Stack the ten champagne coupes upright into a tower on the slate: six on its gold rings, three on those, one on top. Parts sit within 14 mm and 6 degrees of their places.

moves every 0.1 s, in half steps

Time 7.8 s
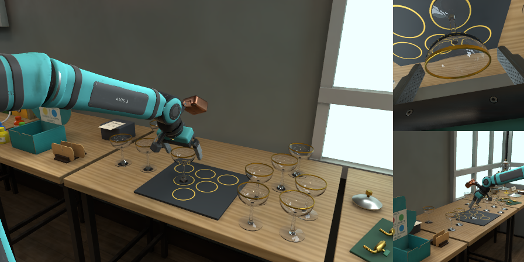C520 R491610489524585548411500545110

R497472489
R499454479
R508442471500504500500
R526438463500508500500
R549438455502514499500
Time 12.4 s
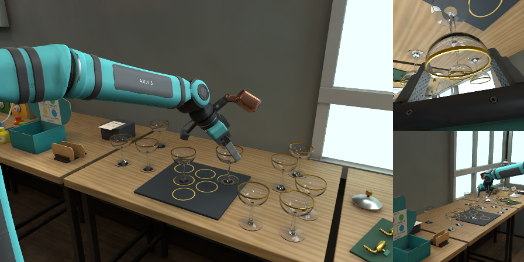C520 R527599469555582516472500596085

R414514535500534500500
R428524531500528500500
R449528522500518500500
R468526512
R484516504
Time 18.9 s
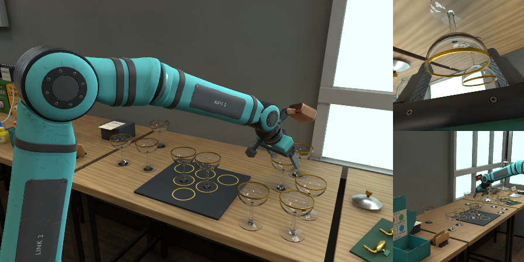C520 R576612478549580535442500582083

R496478501
R484462506
R465446514500498500500
R440438525500494500500
R416438538500488500500
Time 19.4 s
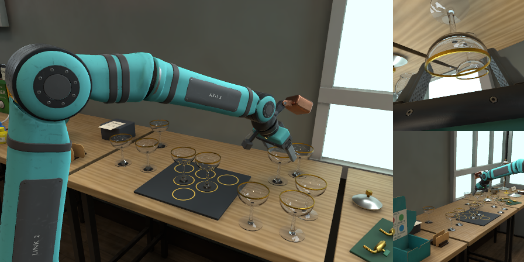C520 R571604480549580535441500581083

R396448549502484501500
R384458554502480501500
R380468555502478501500
R378474555500476500500
R378482555500474500500
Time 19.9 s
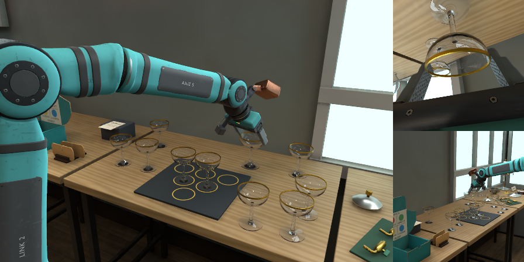C520 R547596492543580542431500572083

R375488552500474500500
R376504546500476500500
R376516540502478501500
R387530530502480501500
R404540518501484502500
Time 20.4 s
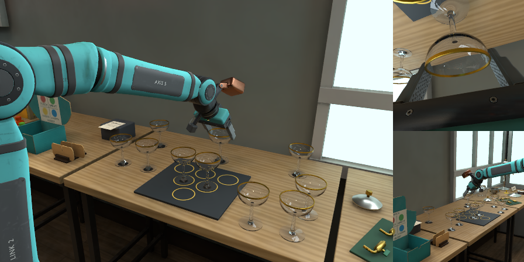C520 R521597502536580549419501559083

R431542504499490502500
R458540495499494502500
R479526492
R491514494
hold
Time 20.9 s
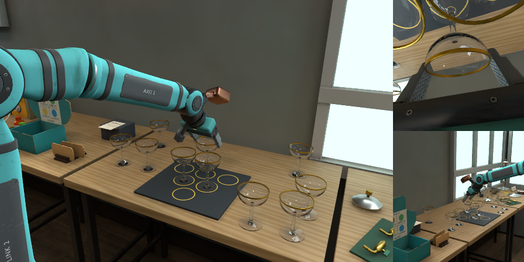C520 R512605502533580550416500555083

hold
R499496498
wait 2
R497504495
R496512493
R492518490
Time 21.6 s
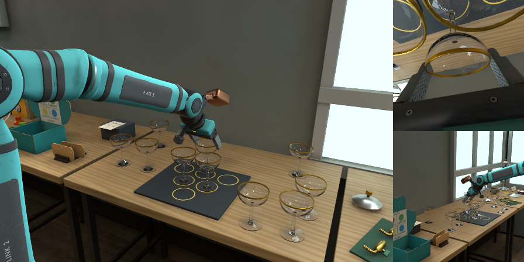C520 R511607502533580550416500555083

R493518488
R494512490
R498508493
hold
hold
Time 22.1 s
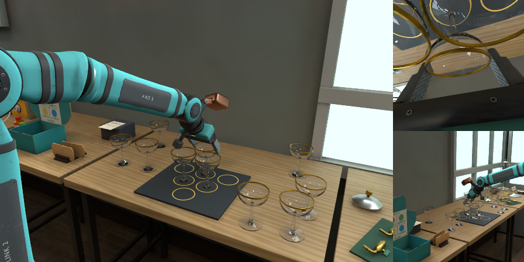C520 R511610501533580550416500555083

hold
R500498500500500500526
hold
hold
R499498498
hold
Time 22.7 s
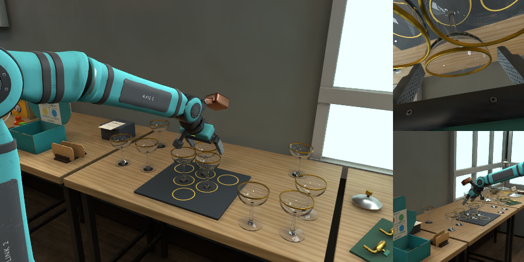C520 R511610501533580550416500555109

hold
hold
R497484495
R498468491
R507446489
R521436491500502500500
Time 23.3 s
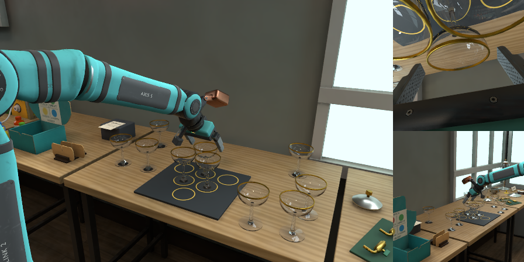C520 R511606500533580550416500555109

R552432497501506498500
R582436501501510498500
R613450503502512499500
R630468501502516499500
R638484495502518499500
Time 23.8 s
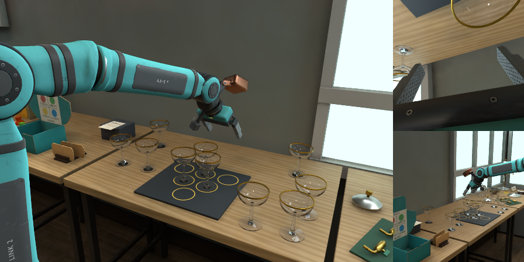C520 R529594500536579549420500560109

R640496494501520498500
R642502494501520498500
R642506496501520496500
R641510498503520497500
R639512499503520497500
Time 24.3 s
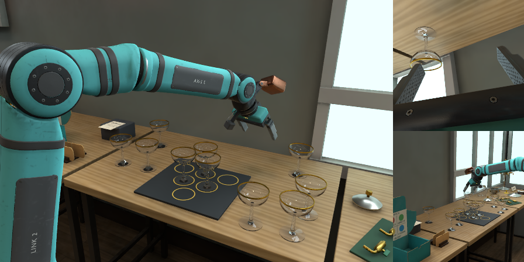C520 R560595499544579543430500571109

R638516501501518498500
R634520502501516498500
R621522503501514498500
R602524504501510496500
R573520505
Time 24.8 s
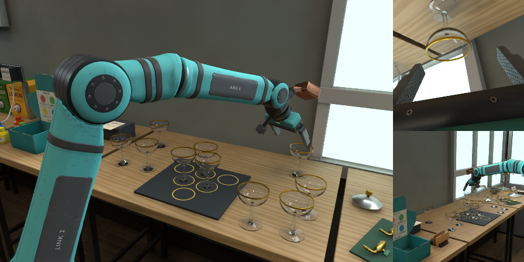C520 R588600499549578538439500579109

R548518505501504498500
R524510502
hold
hold
hold
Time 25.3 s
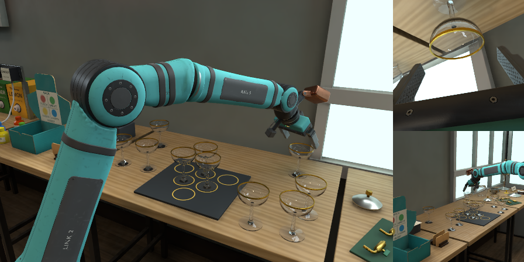C520 R594602500550578538440500580109

hold
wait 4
R501508504
R504520507
R510536511
R512542509
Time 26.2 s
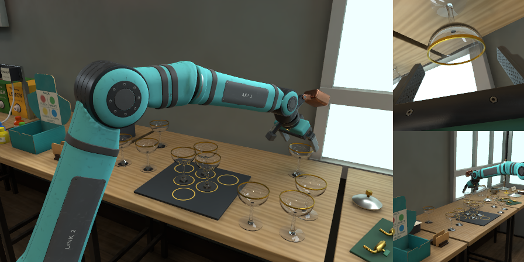C520 R596607501550578538440500580109

R510536509
R507526506
hold
R500504500
hold
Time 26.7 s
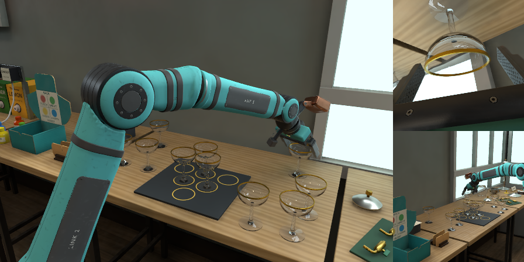C520 R597612502550578538440500580109

R498498499500500500470
hold
hold
hold
R498494499
R496486499
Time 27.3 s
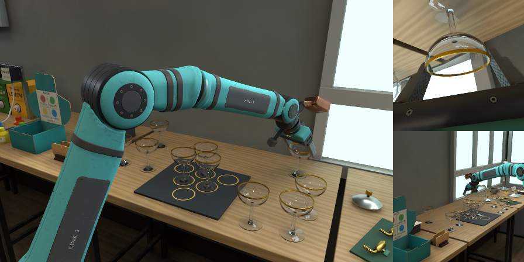C520 R597612502550578538440500580085

R492472498
R477454494501502498500
R457440489501506498500
R428438481501512498500
R405444475500518500500
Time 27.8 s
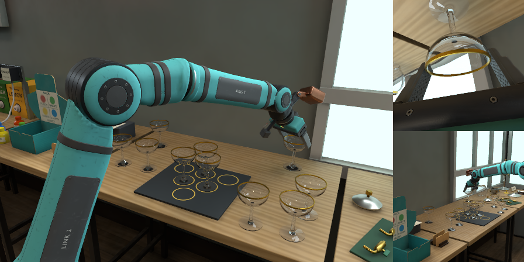C520 R589602501552578536444500583085

R388458470500524500500
R382466471500528500500
R380476470500532500500
R378482470499534502500
R378490470499534502500
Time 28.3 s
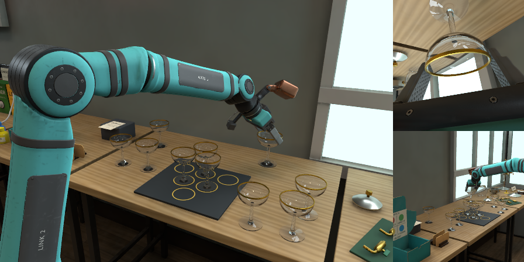C520 R564597494559578523463500593085

R378498470498532501500
R380510470498530499500
R385520474500528500500
R400528478500522500500
R419534485499516502500
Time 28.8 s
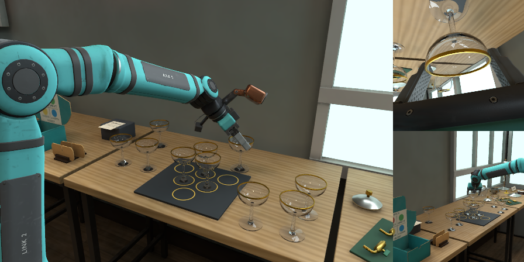C520 R539600489563577511483500599085

R445534490499510502500
R466530495499506502500
R483516495
hold
hold
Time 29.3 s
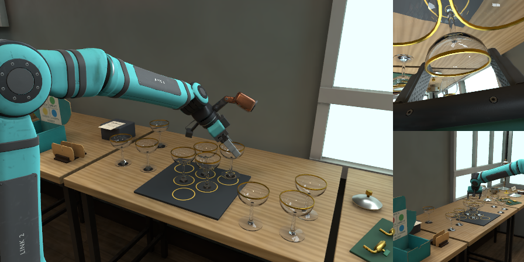C520 R533605488562578508487500599085

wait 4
R501496498
hold
hold
R497504497
R492512498
R490518497
R490518497
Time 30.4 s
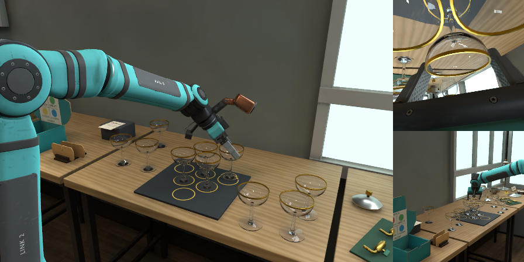C520 R533607488562578508487500599085

R492514498
R494510498
hold
hold
hold
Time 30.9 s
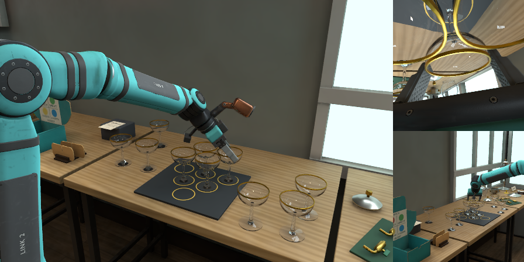C520 R532610488562578508487500599085

R499498498500500500525
hold
hold
hold
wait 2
R497486497
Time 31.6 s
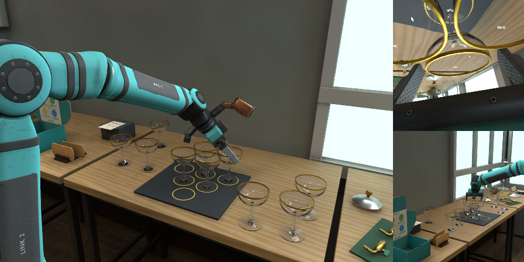C520 R532610488562578508487500599110

R491472496
R485454488
R483442479500498500500
R487438457499494502500
R492440436499490504500
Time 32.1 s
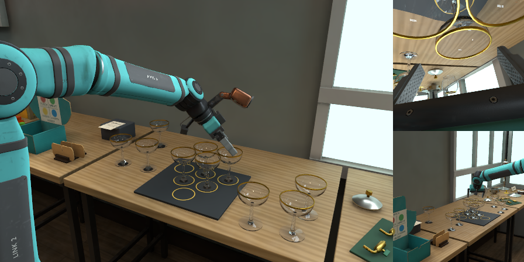C520 R529600483562578509485500599110

R499452409501484504500
R504464389500482506500
R507480378498478506500
R510490374498478508500
R515500374496476507500
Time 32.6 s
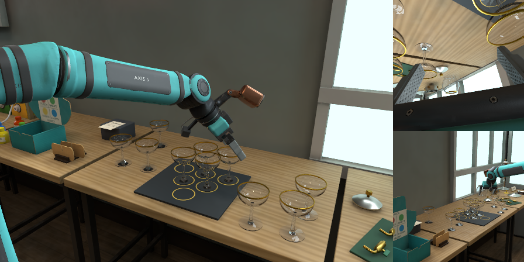C520 R530594459556581518470500595110

R517508374498476508500
R520516377497478505500
R522522384497480505500
R523526398497484503500
R522530417497488503500
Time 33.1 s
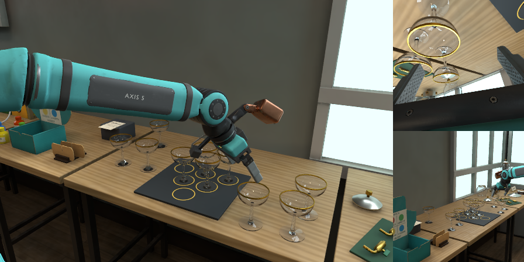C520 R535599435549584524456500590110

R518526441
R513522460
R506512479
R503506490500500500500
hold
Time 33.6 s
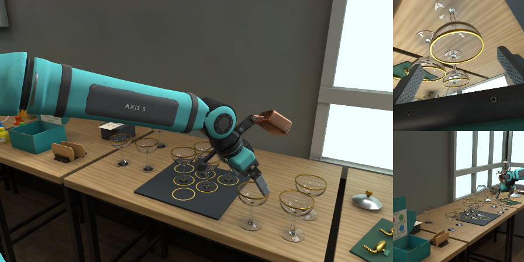C520 R537603428548584525454500589110

hold
hold
R502508501
R505522503
R511536507
R514540508
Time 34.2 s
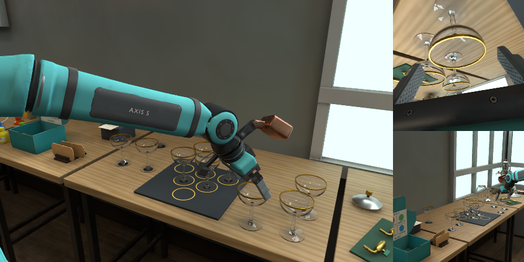C520 R539607429548584525454500589110

R513536507
R509528504
hold
R500504500
hold
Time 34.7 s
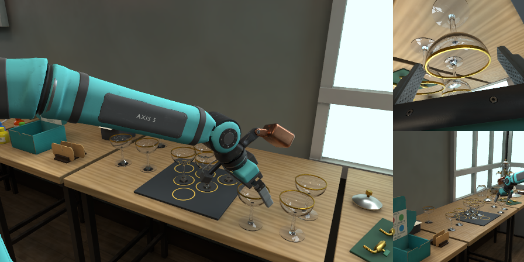C520 R541612429548584525454500589110

R498498499500500500470
hold
hold
hold
R498496499
R496484501
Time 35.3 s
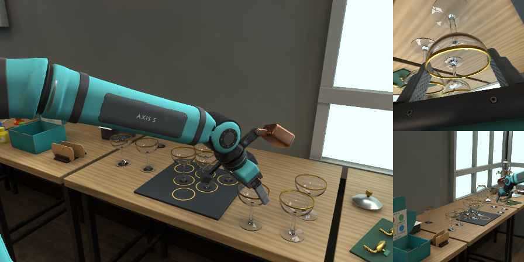C520 R541612430547585525454500589083

R491470504500498500500
R474448512500496500500
R453438523500492500500
R423436540501484498500
R401442553501476498500
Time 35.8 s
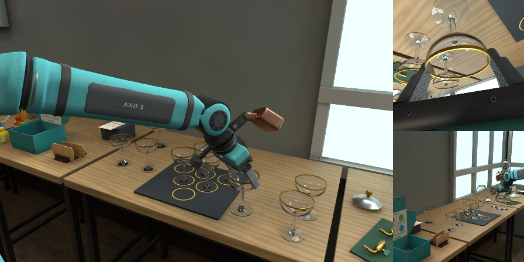C520 R532601434546584527449500586083

R385454561500468500500
R377464565500462500500
R376476569501460502500
R378484571502460501500
R381502574501462502500
